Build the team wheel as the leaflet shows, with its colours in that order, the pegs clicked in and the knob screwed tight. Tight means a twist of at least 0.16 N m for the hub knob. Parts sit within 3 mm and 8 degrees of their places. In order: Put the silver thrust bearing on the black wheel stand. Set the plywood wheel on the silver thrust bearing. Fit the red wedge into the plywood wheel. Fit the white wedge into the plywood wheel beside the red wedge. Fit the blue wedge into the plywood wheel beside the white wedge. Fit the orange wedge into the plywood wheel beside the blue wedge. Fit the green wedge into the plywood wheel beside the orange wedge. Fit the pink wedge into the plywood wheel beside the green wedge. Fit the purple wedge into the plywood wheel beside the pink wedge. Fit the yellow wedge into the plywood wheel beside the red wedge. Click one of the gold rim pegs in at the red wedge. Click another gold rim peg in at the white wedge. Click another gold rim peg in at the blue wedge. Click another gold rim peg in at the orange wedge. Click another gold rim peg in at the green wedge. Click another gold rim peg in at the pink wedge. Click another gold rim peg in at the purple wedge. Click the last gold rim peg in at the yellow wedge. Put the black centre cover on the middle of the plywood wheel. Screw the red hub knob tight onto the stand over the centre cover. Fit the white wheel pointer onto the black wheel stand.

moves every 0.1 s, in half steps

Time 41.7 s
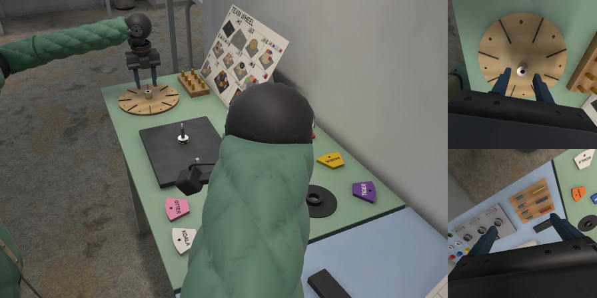C537 R511607331500600500485500599110e478583213 L430663562500600500594500533047e307632546

L500536497
L500536497
L498530499
L498520499e506500502
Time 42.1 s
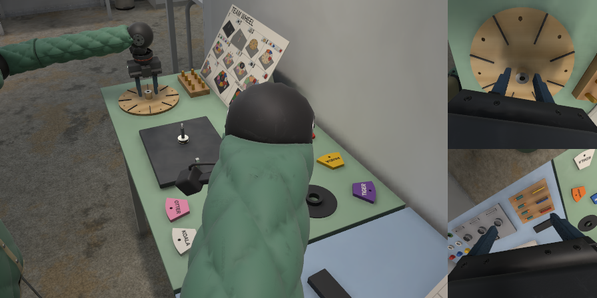C537 R511607331500600500485500599110e478583213 L430671562500600500594500533047e306632546

L498508499e506500502
L500500497e510502503
Le508494503
hold
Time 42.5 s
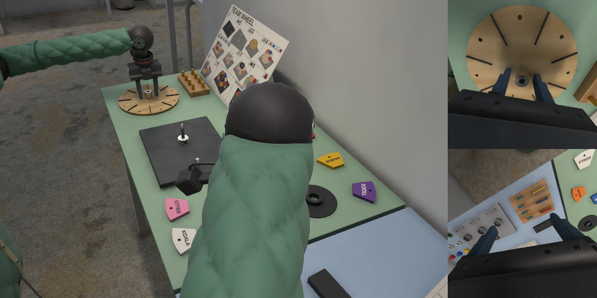C537 R511607331500600500485500599110e478583213 L430672562500600500594500533047e306633546

hold
L498496499500500500460
L498496499500500500460
L498496499500500500460
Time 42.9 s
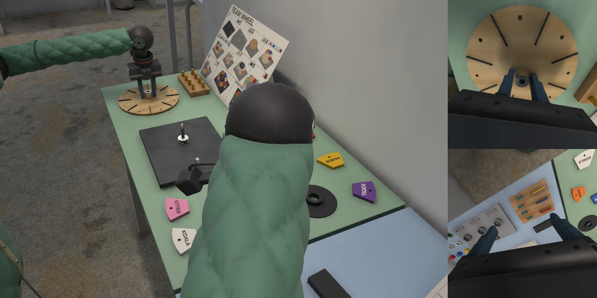C537 R511607331500600500485500599110e478583213 L430672562500600500594500533026e306633546

L498496499500500500474
L500494497
L498484496
L499466494500502500500
L506432482500504500500
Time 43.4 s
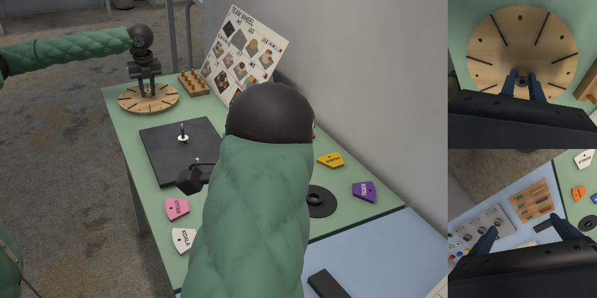C537 R511607331500600500485500599110e478583213 L430670562500600500594500533026e306633546

L518400463502506501500
L536394429502508501500
L551410400500510500500
L561438380500512500500
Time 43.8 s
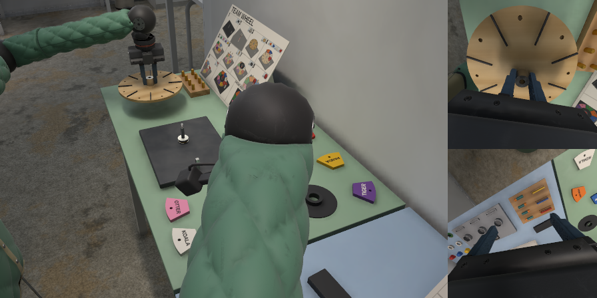C537 R511607330500600500485500599110e478583213 L437651549500600500596500528026e315626549

L564458373500512500500
L567474365500512500500e589436515
L567484365498512499500e592428512
L569488364498512499500
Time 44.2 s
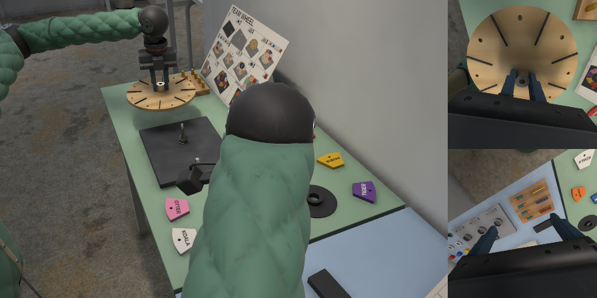C537 R511607331500600500485500599110e478583213 L451646523500600501598500520026e331614552

L567492365498512499500
L563496374498510499500
L554502393498508499500
L541508413e584450491
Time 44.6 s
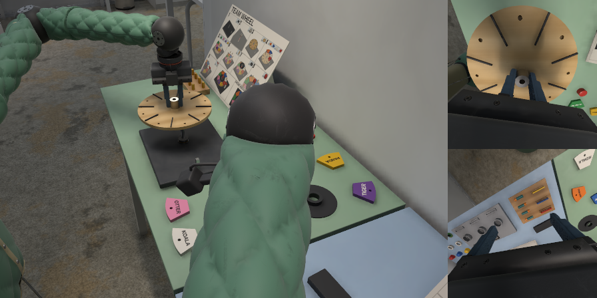C537 R512607330500600500485500599110e478583213 L464646498500600500599500512026e351601552

L528512441500502500500
L515510467
L505506486
L500500497
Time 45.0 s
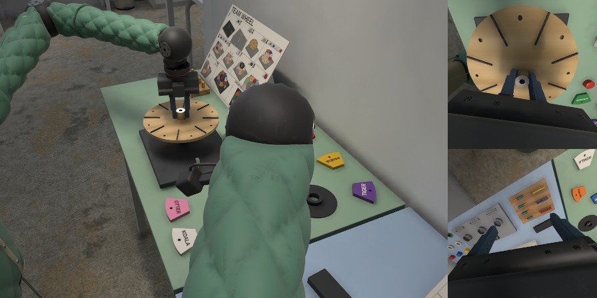C537 R511607330500600500485500599110e478583213 L468649490500600500599500511026e358596551

hold
hold
hold
L500500497
L500506497
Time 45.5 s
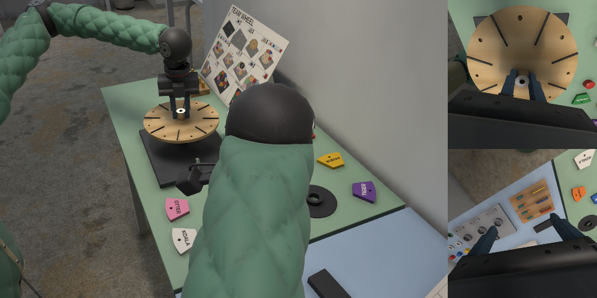C537 R511607330500600500485500599110e478583213 L469649490500600500599500511026e358596551

L498508499
L498506499
L497506498
L497504498
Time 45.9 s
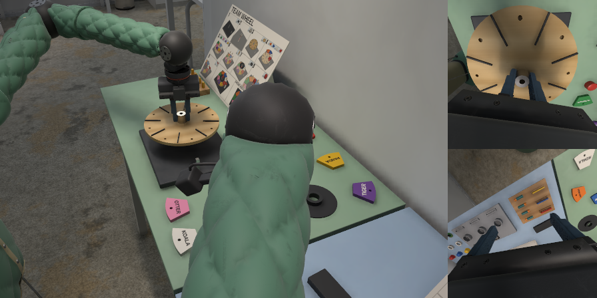C537 R511607331500600500485500599110e478583213 L468652490500600500599500511026e358597552

L498504499
L500500497
hold
hold
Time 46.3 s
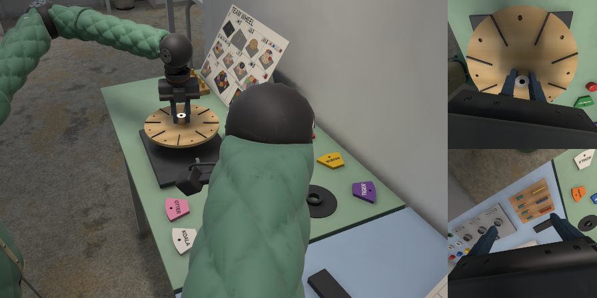C537 R511607331500600500485500599110e478583213 L469653490500600500599500511026e358598552

hold
L498500499
L498504499
L498506499
L497506498
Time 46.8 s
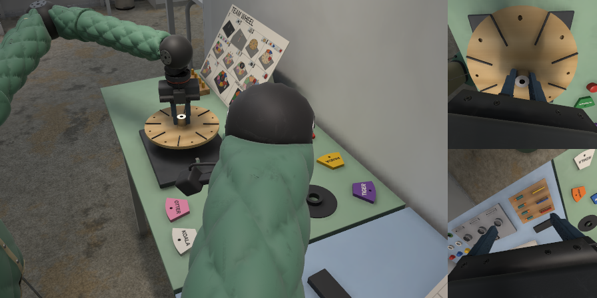C537 R511607331500600500485500599110e478583213 L469654490500600500599500511026e359598552

L497506498
L498504499
hold
hold
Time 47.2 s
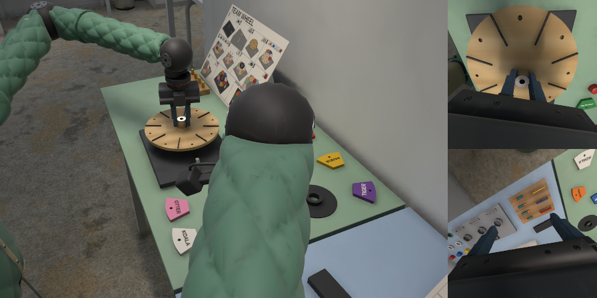C537 R511607331500600500485500599110e478583213 L468656490500600500599500511026e358599552

hold
L500502497
L500508497
L498518499
L498526499
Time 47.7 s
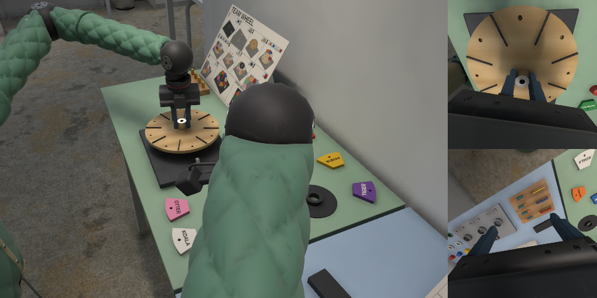C537 R511607330500600500485500599110e478583213 L468658490500600500599500511026e359599552

L498528499
L498522499
L498512499
L498504499e508492499
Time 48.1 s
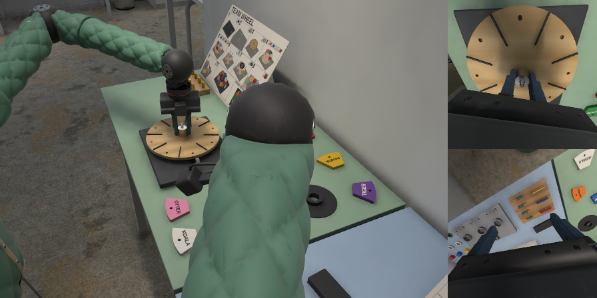C537 R511607331500600500485500599110e478583213 L468664490500600500599500511026e359601552

hold
hold
L500498497500500500500
hold
L498500499500500500540
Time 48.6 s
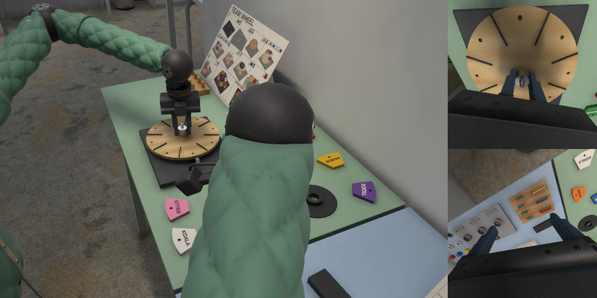C537 R511607331500600500485500599110e478583213 L468664490500600500599500511026e359600552

L498500499500500500540
L498500499500500500540
L498500499500500500538
hold
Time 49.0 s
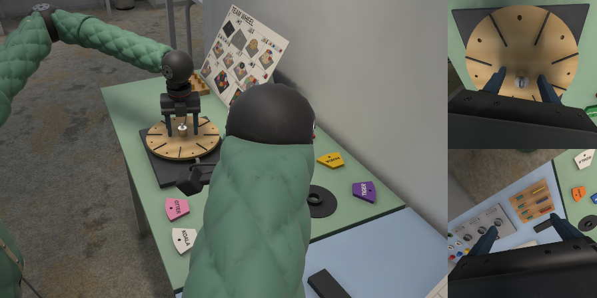C537 R512607330500600500485500599110e478583213 L469664490500600500599500511067e359600552

L497496498
L497494498
L498486499
L501472498
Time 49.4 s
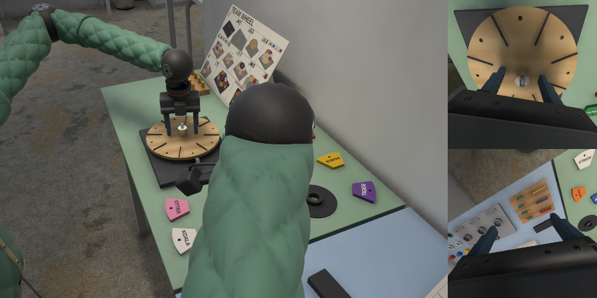C537 R511607330500600500485500599110e478583213 L468663490500600500599500511069e359600552

L512444497
L531424499
L570438500e573452483
L609472502e607450476
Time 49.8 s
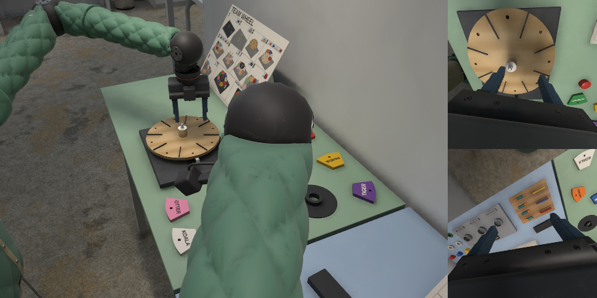C537 R511607330500600500485500599110e478583213 L478651490500600500599500511069e365595551

L632496505e623456470
L632508508500498500500e624470466
L630510511501498498500e618478464
L628510514e619488460
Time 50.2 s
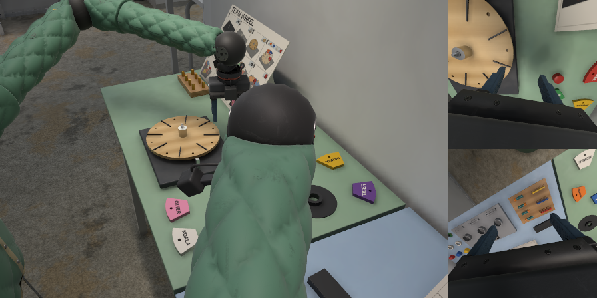C537 R512607331500600500485500599110e478583213 L506653493499600500599501512069e388587544

L628506517e617492456
L628508520501498498500e615498452
L627508521e616504447
L629510523501498498500e615510442
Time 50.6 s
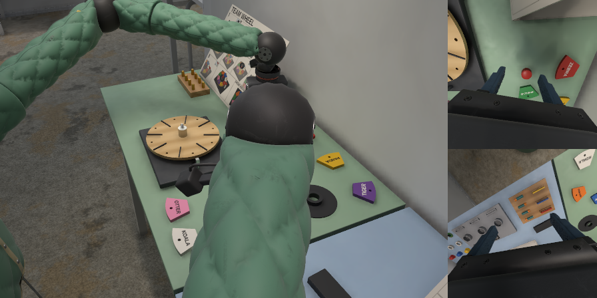C537 R512607330500600500485500599110e477583213 L533655497499600500599501513069e410586535

L627512524e616520437
L625518524e615526432
L611528522e608532431
L595536520e597540435
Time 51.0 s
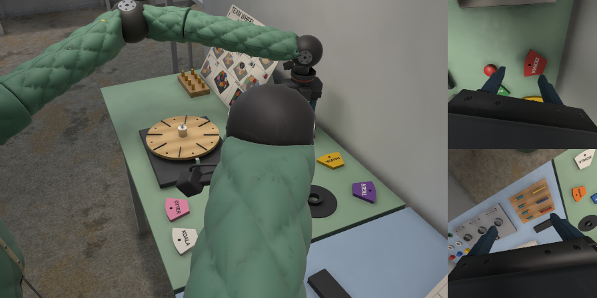C537 R512607330500600500485500599110e477583213 L557660501499600500599501514069e431589523

L563540516502498497500e571542453
L536538509e550536468
L512528507e530526480
L503512502
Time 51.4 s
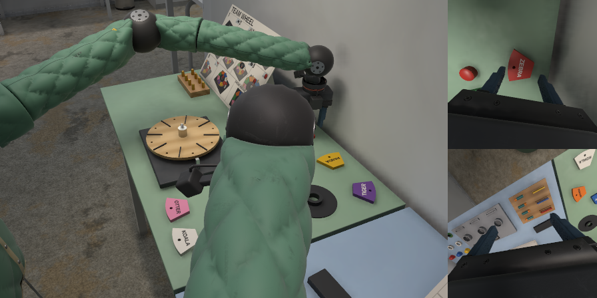C537 R511607330500600500485500599110e477583213 L565667503500600500599500514069e439594518

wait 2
L497498500
hold
L497498500
hold
L496498502
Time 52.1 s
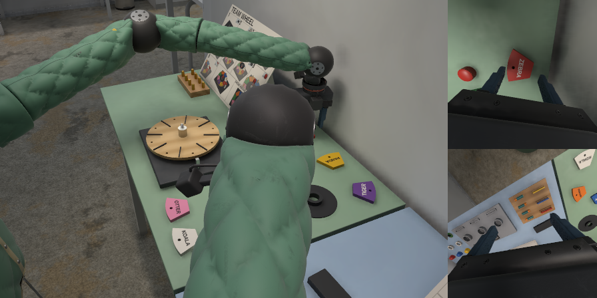C537 R512607330500600500485500599110e477583213 L565668503500600501599500514069e439594517

hold
hold
L497496500
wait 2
L494506501500498500500
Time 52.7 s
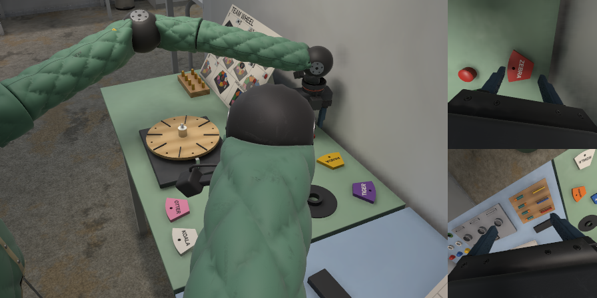C537 R512607330500600500485500599110e477583213 L565668503500600501599500515069e439594518

L490516500
L490528500498496499500
L490532500498494499500
L493526500
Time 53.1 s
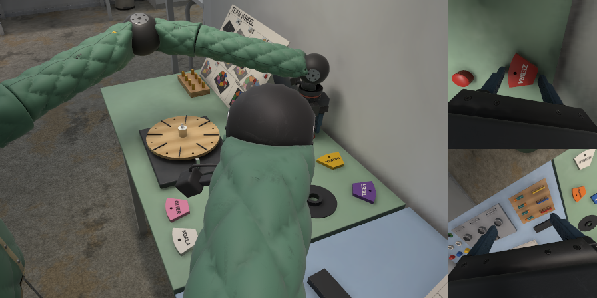C537 R512607330500600500485500599110e477583213 L563674503500600500598500518069e438597519

L497512500
L499502502500500500500
L497498500
hold
hold
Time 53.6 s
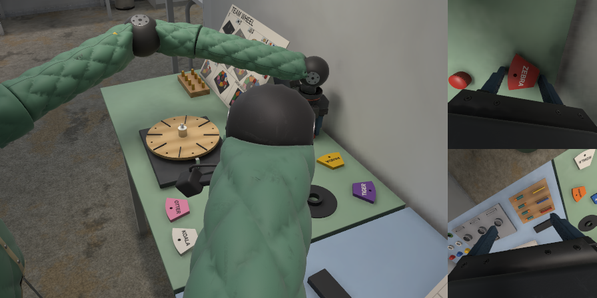C537 R511607330500600500485500599110e477583213 L563675503500600500598500518069e438598519

L497496500500500500460
L497498500500500500460
L497498500500500500460
L499498502500500500460
L499496502500500500490
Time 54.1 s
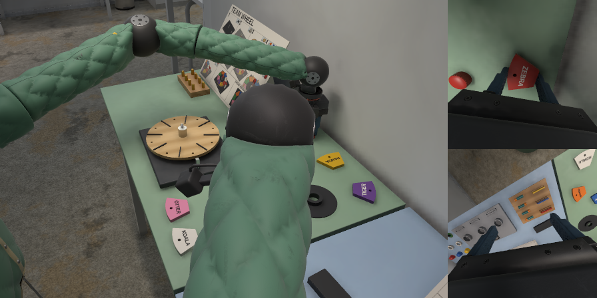C537 R512607330500600500485500599110e477583213 L563675503500600500598500518057e438598519

L497486500500498500490
L490474497500494500490e510492490
L462456487500478500500e484478508
L428444473500460500500e458466526
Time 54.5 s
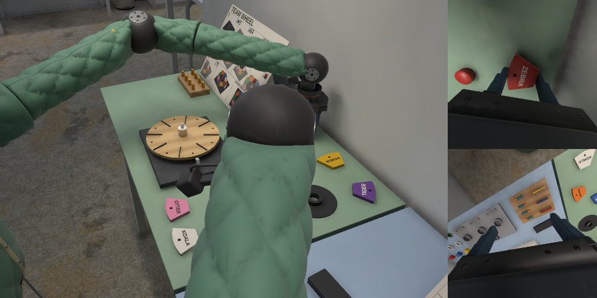C537 R512607330500600500485500599110e477583213 L561671502500600500597500525056e436595521

L398448462500444500500e435462539
L383458456499434502500e428466541
L375468453499424502500e427470540
L377474454499422502500e424474537
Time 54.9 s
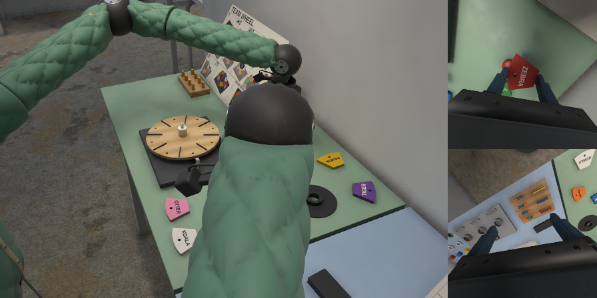C537 R511607330500600500485500599110e477583213 L538662493501600501576499565056e418585531

L379478454499422502500e430480532
L377478454499420502500e430482530
L377480454499422502500e432484526
L375480453499422502500e432486524
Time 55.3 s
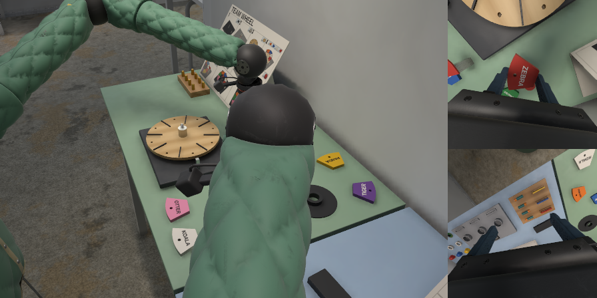C537 R511607330500600500485500599110e477583213 L514658484501600501531499595056e400581538

L374480452499422502500e433490522
L374482452499424502500e431494521
L383488456499436502500e437500520
L393494459499448502500e447506517
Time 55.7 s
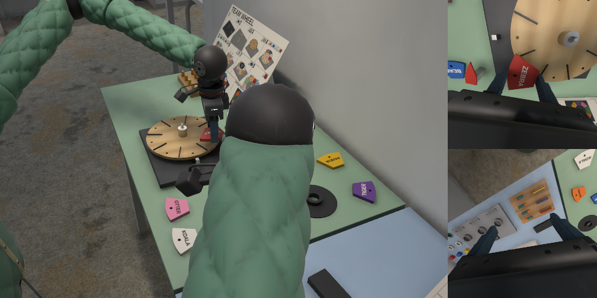C537 R511607330500600500485500599110e478583213 L489655475501600501479499598056e384579543

L420502469499466502500e468522516
L443508476499480502500e483536515
L467512487e498530509
L485508494e506514502
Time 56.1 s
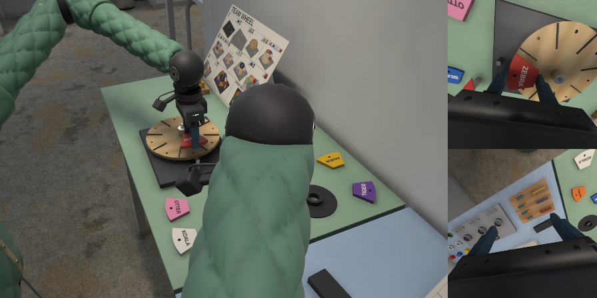C537 R511607330500600500485500599110e478583213 L477657470500600500464500593056e377584546

hold
hold
hold
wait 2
L500496497
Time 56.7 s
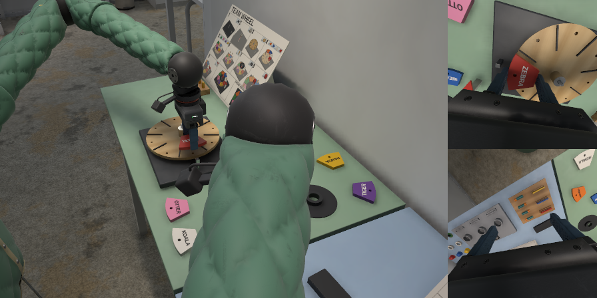C537 R511607330500600500485500599110e478583213 L476657470500600500464500593056e377585546

hold
hold
L498498499
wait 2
L498506499
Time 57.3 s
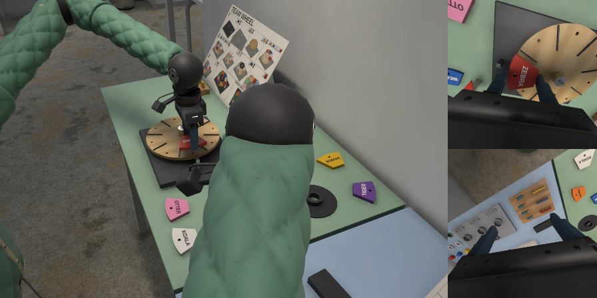C537 R511607330500600500485500599110e478583213 L476657469500600500464500593056e377585546

L498516499
L497524500
L497522500
L498518499
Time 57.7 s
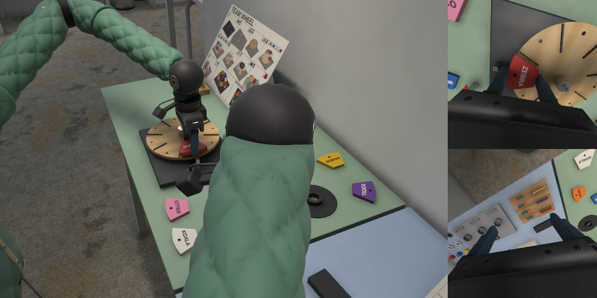C537 R512607330500600500485500599110e478583213 L476662470500600500464500593056e378586547

L498512499
L496506502
L496502505
L496500505
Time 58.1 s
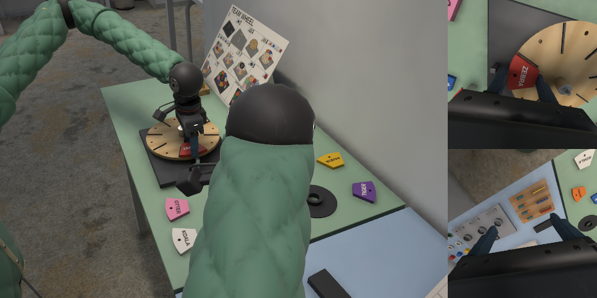C537 R511607330500600500485500599110e478583213 L476664470500600500464500593056e378588547

L496498505
L496498502
hold
L498498499
hold
L498498499
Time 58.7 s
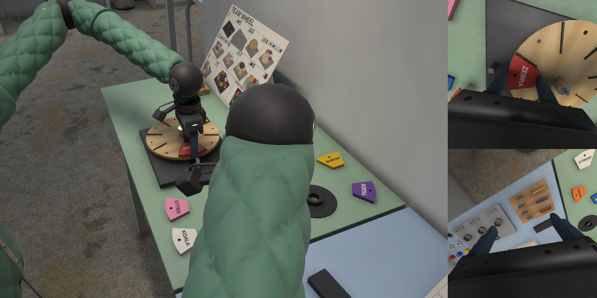C537 R511607330500600500485500599110e478583213 L476664471500600500464500593056e377588547

hold
hold
L498498499500500500513
hold
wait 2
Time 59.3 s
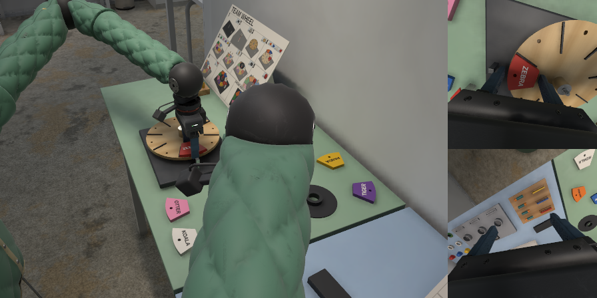C537 R511607330500600500485500599110e478583213 L476664471500600500464500593069e377588547

L498490499
L498480499
L499466482500510500500e517480491
L500454447500530500500e539466482
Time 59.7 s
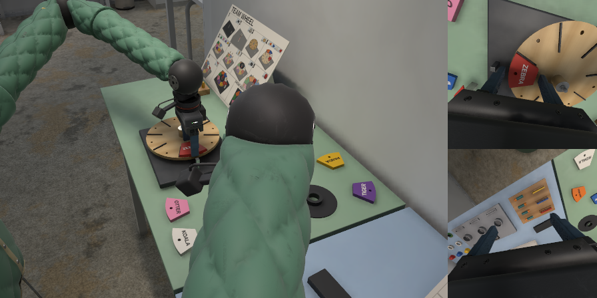C537 R511607330500600500485500599110e478583213 L476661470500600500466500594069e378587547

L501456410500554500500e566460472
L500476387500570500500e588464464
L502496378500578500500e601470459
L501506383500580500500e605480454
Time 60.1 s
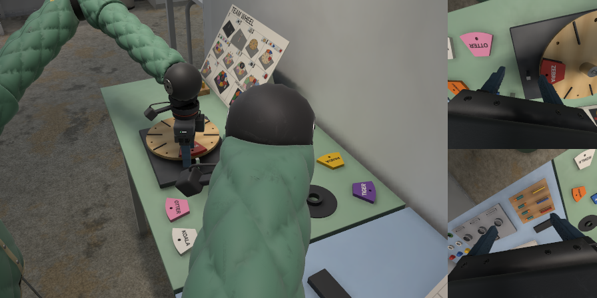C537 R512607330500600500485500599110e478583213 L476656449500600500510500599069e392579540

L500510384500582500500e605484452
L499512386500582500500e604490449
L499512389497580500500e601490444
L500516387497580500500
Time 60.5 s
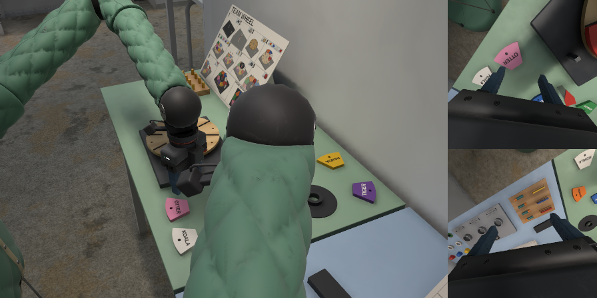C537 R512607330500600500485500599110e478583213 L477659425500600501564500577069e413575530

L500520387498576499500
L500524387498570499500e606512430
L500524404500552500500e591508433
L499524432500530500500e568510446
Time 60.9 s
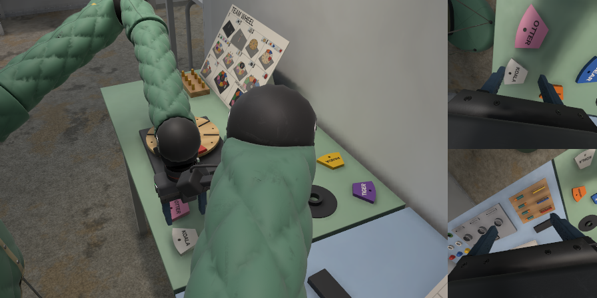C537 R512607330500600500485500599110e478583213 L478664403500600501593500538069e433575515

L499522459498514499500
L497512485
L497504498
L497500500500500500500
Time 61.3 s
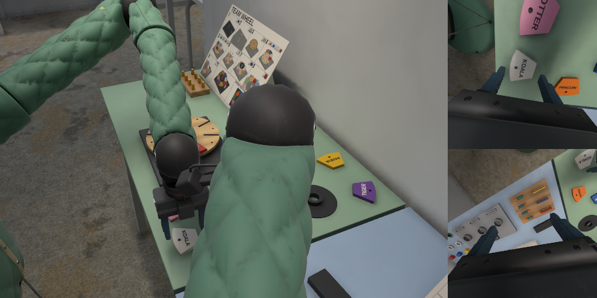C537 R511607330500600500485500599110e478583213 L478667397500600500595500532069e439576511

hold
hold
hold
hold
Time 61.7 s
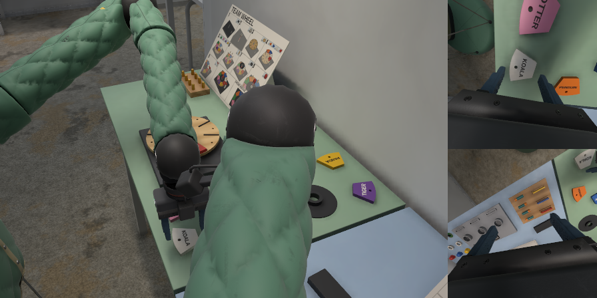C537 R512607330500600500485500599110e478583213 L478668397500600500595500532069e439576511

L498498503
L496498505
L496498505
hold
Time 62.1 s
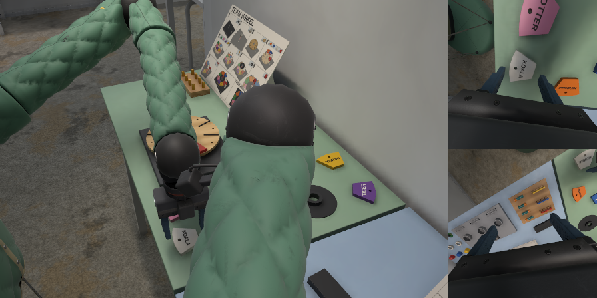C537 R512607330500600500485500599110e478583213 L478668397500600500595500532069e439576511

hold
L496506502
L495518504
L496530505
L498532503500498500500
